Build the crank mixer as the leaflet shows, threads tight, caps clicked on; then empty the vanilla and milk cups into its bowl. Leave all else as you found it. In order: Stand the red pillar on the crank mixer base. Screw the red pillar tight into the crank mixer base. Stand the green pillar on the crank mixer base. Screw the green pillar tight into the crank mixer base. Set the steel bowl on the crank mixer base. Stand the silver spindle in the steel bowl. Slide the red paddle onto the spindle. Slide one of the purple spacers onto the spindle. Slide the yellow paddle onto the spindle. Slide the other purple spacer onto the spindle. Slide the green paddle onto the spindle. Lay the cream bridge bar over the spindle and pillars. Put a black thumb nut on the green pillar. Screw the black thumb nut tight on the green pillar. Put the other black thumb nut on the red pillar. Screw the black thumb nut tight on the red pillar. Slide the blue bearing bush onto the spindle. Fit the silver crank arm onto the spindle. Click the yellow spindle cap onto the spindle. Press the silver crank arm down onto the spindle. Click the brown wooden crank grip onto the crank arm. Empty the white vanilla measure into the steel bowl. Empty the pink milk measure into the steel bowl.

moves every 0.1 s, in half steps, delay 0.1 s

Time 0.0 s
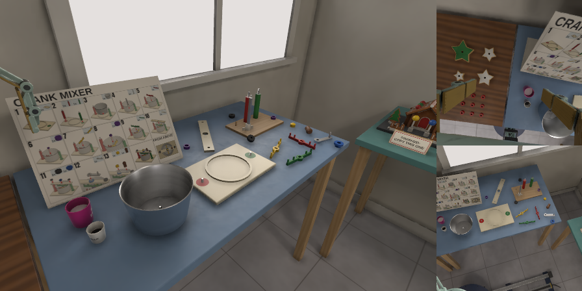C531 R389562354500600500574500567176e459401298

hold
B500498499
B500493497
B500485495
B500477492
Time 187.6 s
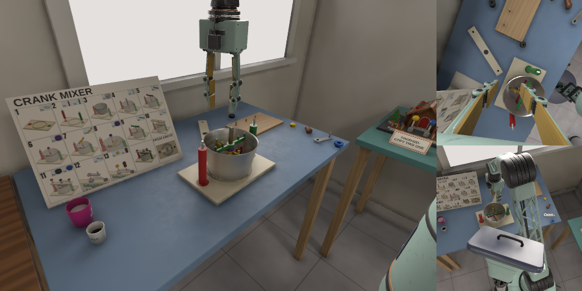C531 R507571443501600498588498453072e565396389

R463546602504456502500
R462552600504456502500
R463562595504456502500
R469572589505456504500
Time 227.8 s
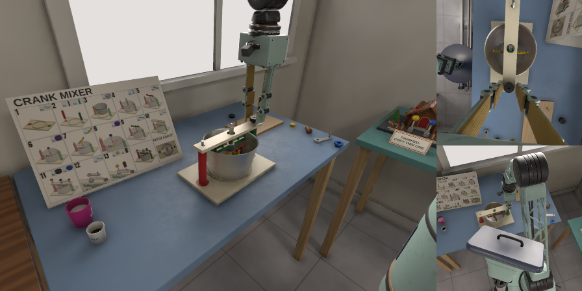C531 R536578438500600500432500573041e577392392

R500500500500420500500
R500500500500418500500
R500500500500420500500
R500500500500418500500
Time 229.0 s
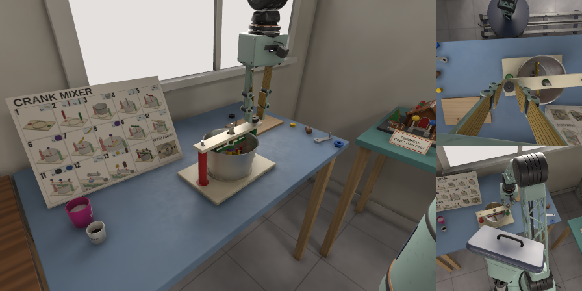C531 R536578438500600500415500448040e577392392

hold
hold
R500500500500504500500
R500500500500530500500
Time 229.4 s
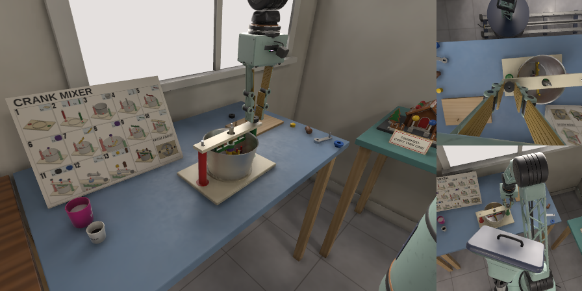C531 R536578438500600500414500449029e577392392

R500500500500562500500
R500500500500578500500
R500500500500580500500
R500500500501580502500
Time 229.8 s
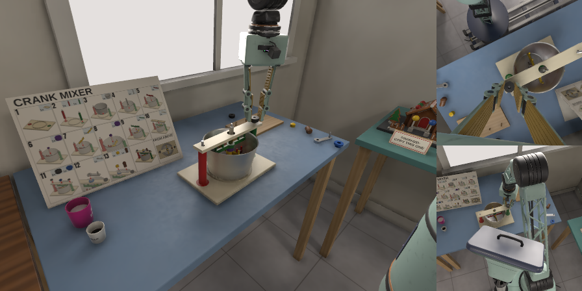C531 R536578438500600500400500498029e577392392

R500500500501582502500
R500500500500582500500
R500500500500582500500
R500500500500582500500
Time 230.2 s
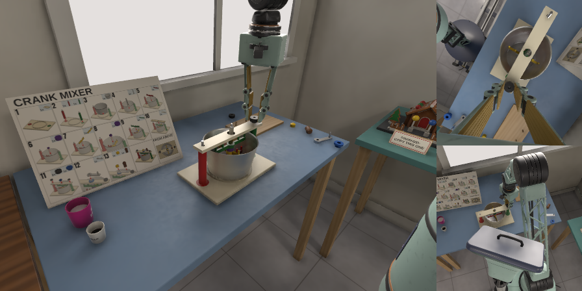C531 R536578438500600500413500549029e577392392

R500500500500580500500
R498500501500580500500
R497500499500580500500
R498500501500580500500
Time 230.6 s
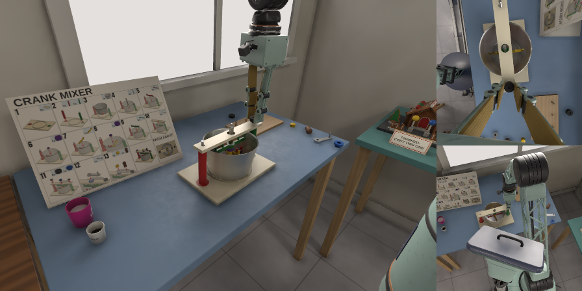C531 R536578438500600500464500593029e577392392

R498500501501582502500
R498500501500582500500
R498500501500582500500
R498500501501580502500
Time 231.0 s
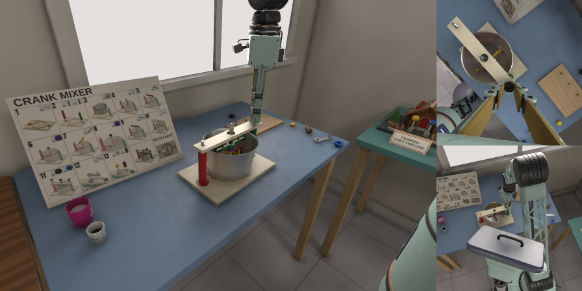C531 R536578438500600500524500597029e577392392

R498500501501582502500
R498500501500582500500
R498500501500580500500
R498500501500580500500
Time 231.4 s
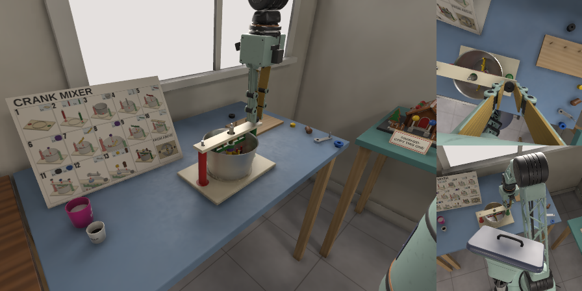C531 R536578438500600500570500572029e577392392

R499500503500582500500
R499500503500582500500
R499500503502582499500
R499500503502580499500
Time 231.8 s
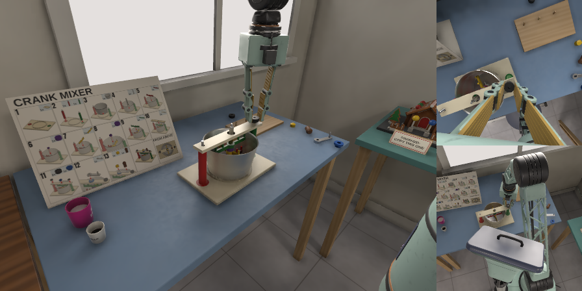C531 R536578438500600500599500511029e577392392

R499500503500580500500
R499500503500580500500
R499500503502582499500
R499500503502582499500
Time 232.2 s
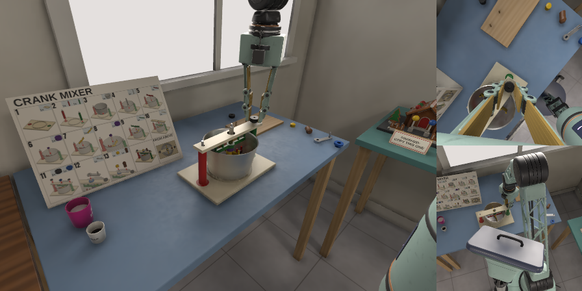C531 R536578438500600500588500453029e577392392

R499500503502582499500
R501500502502580499500
R501500502502580499500
R501500502500582500500
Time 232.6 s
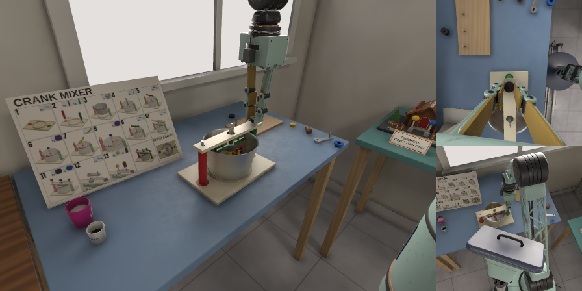C531 R536578438500600500545500411029e577392392

R501500502500582500500
R501500502500580500500
R501500502500580500500
R501500502500580500500
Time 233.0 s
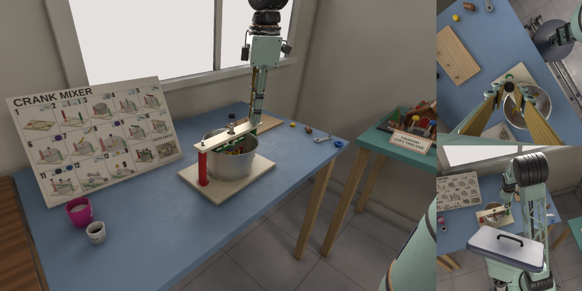C531 R536578438500600500494500400029e577392392

R501500502500582500500
R500500500500578500500
R500500500500550500500
R500500500500518500500
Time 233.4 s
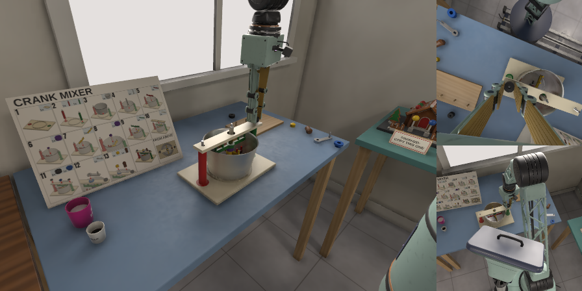C531 R536578438500600500439500421029e577392393

hold
hold
R500500500500500500512
hold
hold
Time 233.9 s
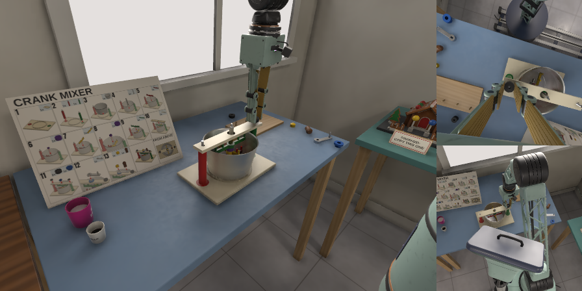C531 R536578438500600500438500422034e577392393

hold
R500500500500496500500
R500500500500470500500
R500500500500438500500
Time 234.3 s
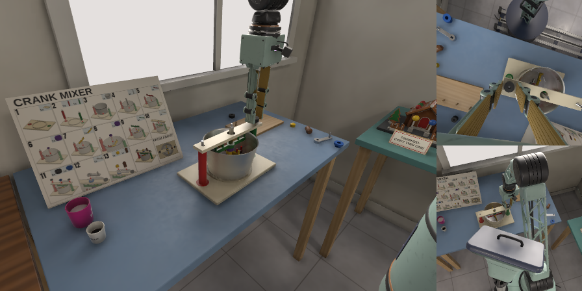C531 R536578438500600500441500420041e577392393

R500500500500422500500
R500500500500420500500
R500500500500418500500
R500500500500418500500
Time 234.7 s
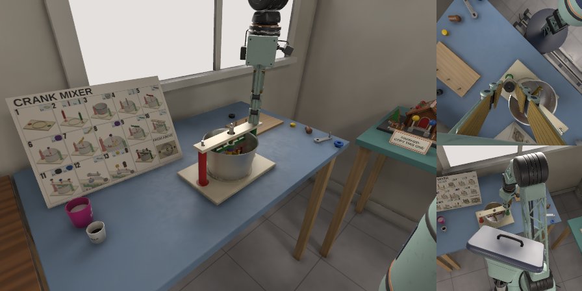C531 R536578438500600500486500401041e577392392

R500500500500418500500
R500500500500420500500
R500500500500420500500
R500500500500420500500
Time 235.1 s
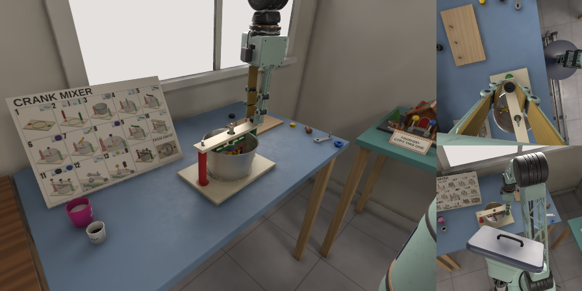C531 R536578438500600500545500411041e577392392

R500500500500418500500
R500500500500418500500
R500500500500420500500
R500500500500420500500
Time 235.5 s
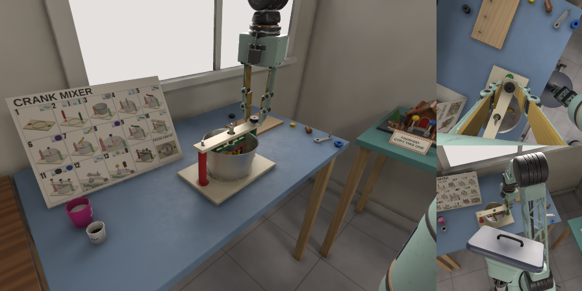C531 R536578438500600500588500453041e577392392

R500500500500418500500
R500500500500420500500
R500500500500420500500
R500500500500420500500
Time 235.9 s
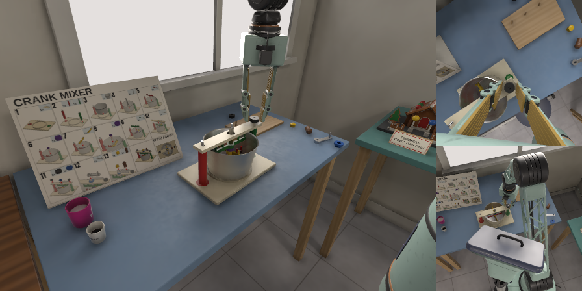C531 R536578438500600500598500519041e577392392

R500500500500418500500
R500500500500418500500
R500500500500420500500
R500500500500420500500
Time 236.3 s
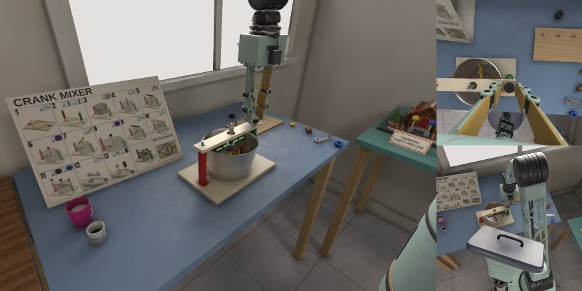C531 R536578438500600500569500572041e577392392

R500500500500418500500
R500500500500420500500
R500500500500420500500
R500500500500420500500
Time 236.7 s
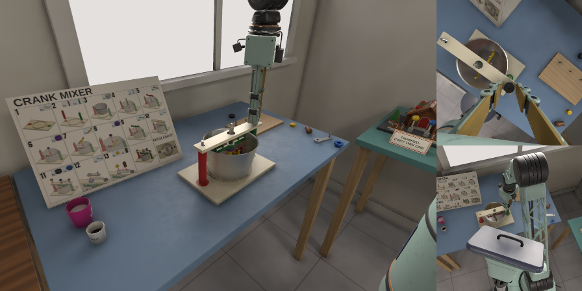C531 R536578438500600500523500597041e577392393

R500500500500420500500
R500500500500418500500
R500500500500418500500
R500500500500420500500
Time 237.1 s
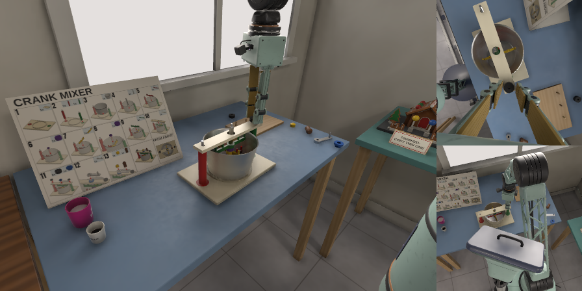C531 R536578438500600500464500593041e577393393

R500500500500420500500
R500500500500420500500
R500500500500418500500
R500500500500418500500
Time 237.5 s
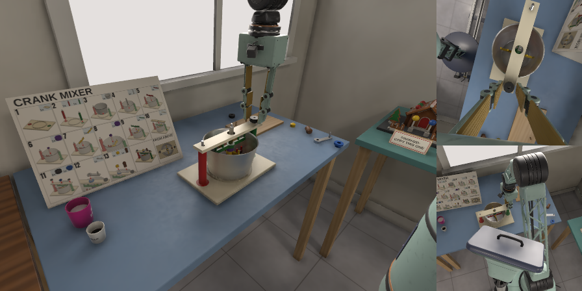C531 R536578438500600500417500556041e577393392

R500500500500420500500
R500500500500420500500
R500500500500420500500
R500500500500420500500
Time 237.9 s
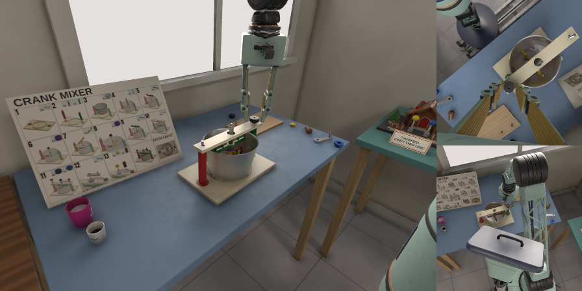C531 R536578438500600500400500498041e577393392

R500500500500422500500
R500500500500448500500
hold
hold
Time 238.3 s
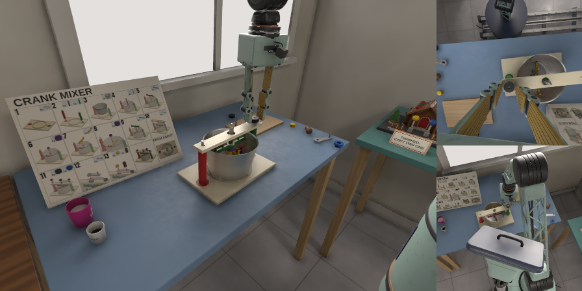C531 R536578438500600500414500449041e577393392

R500500500500502500478
hold
hold
hold
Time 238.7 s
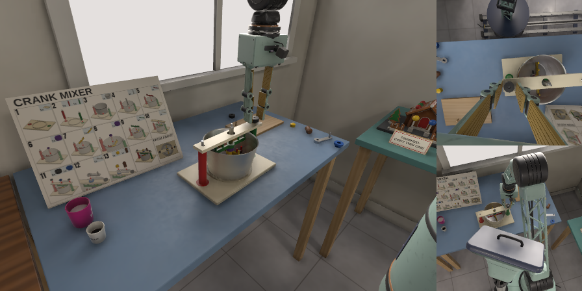C531 R536578438500600500415500448032e577393392

hold
hold
R500500500500504500500
R500500500500530500500
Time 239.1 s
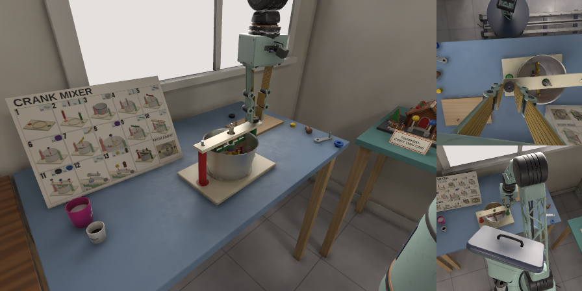C531 R536578438500600500414500449031e577393392

R500500500500562500500
R500500500500578500500
R500500500500580500500
R500500500500582500500
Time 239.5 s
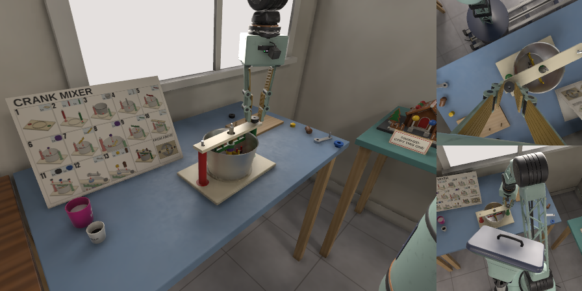C531 R536578438500600500400500499031e577393392

R500500500500582500500
R500500500500580500500
R500500500500580500500
R500500500500582500500
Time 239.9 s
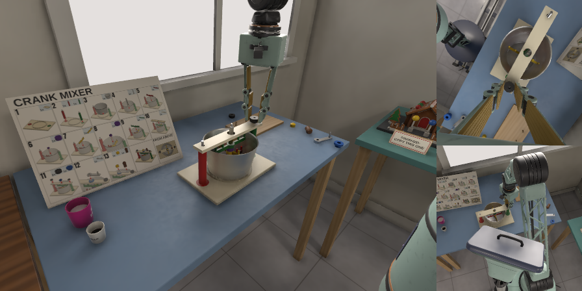C531 R536578438500600500413500550031e577393393

R500500500500582500500
R498500501500580500500
R498500501500580500500
R498500501500582500500
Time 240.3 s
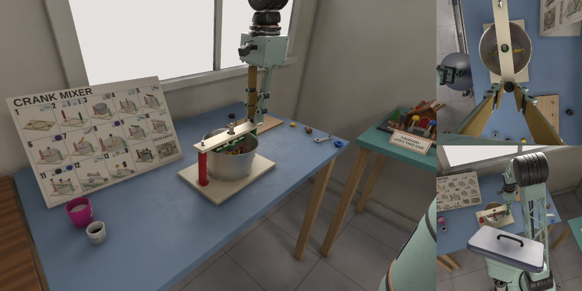C531 R536578438500600499464501593031e577393393

R498500501502582499500
R498500501502580499500
R498500501501582502500
R498500501501582502500
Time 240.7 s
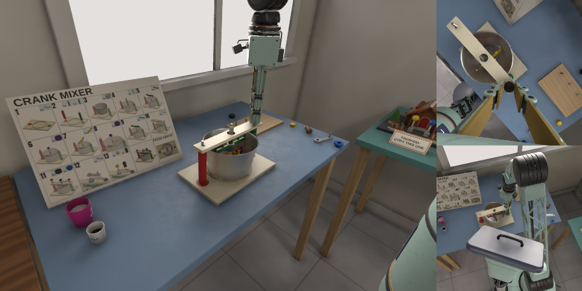C531 R536578438500600500524500597031e577393393

R498500501501580502500
R498500501500580500500
R498500501500580500500
R498500501502582499500
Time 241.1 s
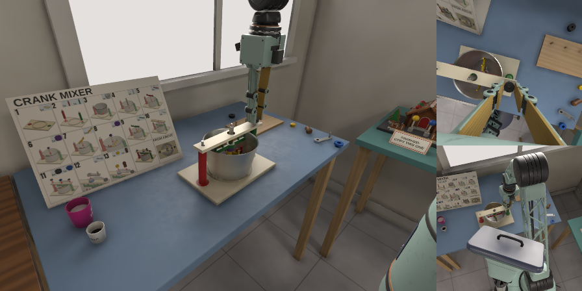C531 R536578438500600499575500566031e577393393

R499500503502582499500
R499500503500582500500
R499500503500580500500
R499500503502580499500
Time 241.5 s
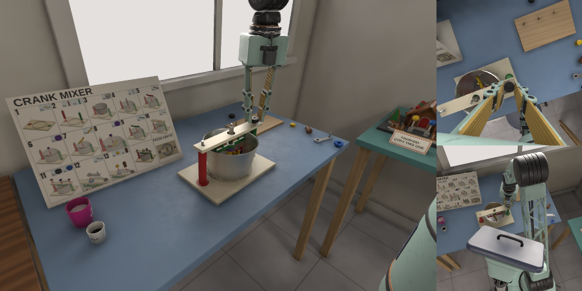C531 R536578438500600499598500518031e577393393

R499500503502582499500
R499500503502582499500
R499500503502580499500
R499500503500580500500
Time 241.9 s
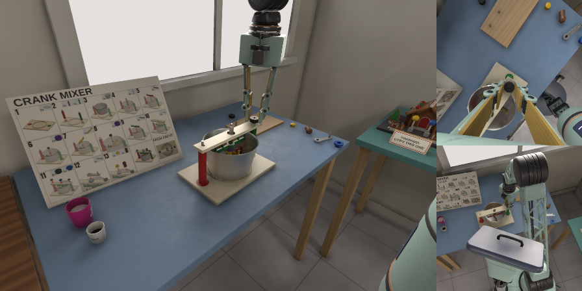C531 R536578438500600500588500452031e577393392

R499500503500582500500
R501500502500580500500
R501500502502580499500
R501500502500582500500
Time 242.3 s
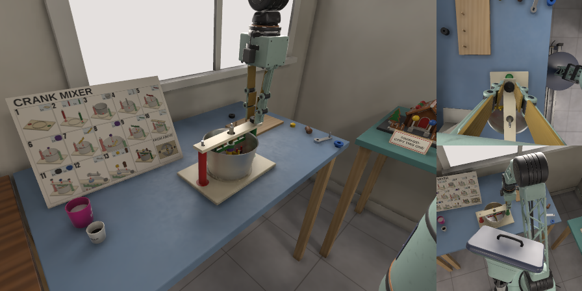C531 R536578438500600500552500414031e577393393

R501500502500582500500
R501500502500580500500
R501500502500580500500
R501500502500582500500
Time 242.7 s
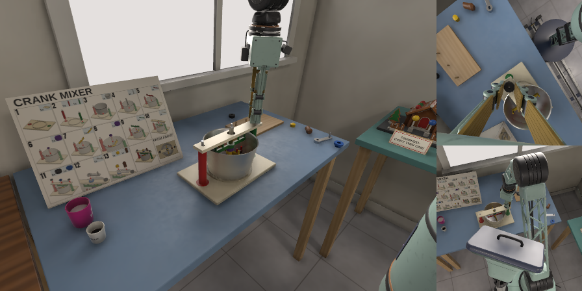C531 R536578438500600500494500400031e577393393

R500500500500582500500
R500500500500578500500
R500500500500550500500
R500500500500520500500
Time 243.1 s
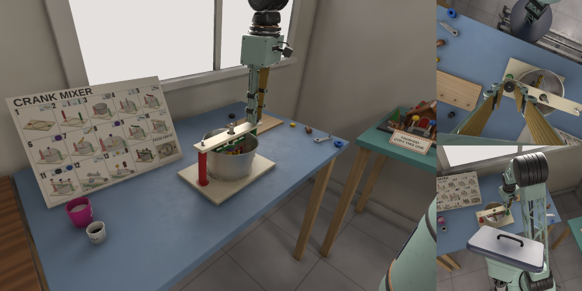C531 R536578438500600500439500421031e577393393

hold
hold
R500500500500498500510
hold
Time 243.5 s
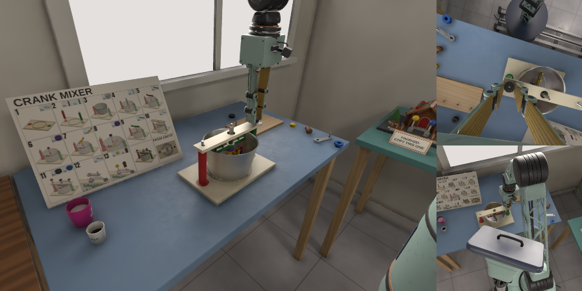C531 R536578438500600500437500422032e577393393

R500500500500500500500
hold
R500500500500496500500
R500500500500468500500
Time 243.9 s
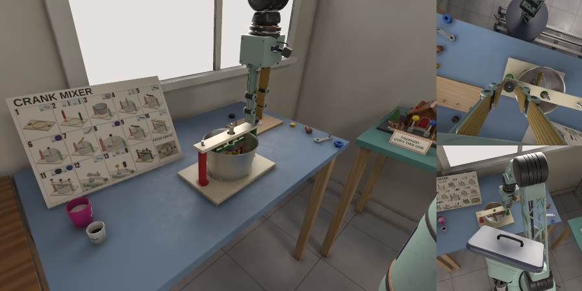C531 R536578438500600500438500421041e577393393

R500500500500436500500
R500500500500420500500
R500500500500418500500
R500500500500416500500
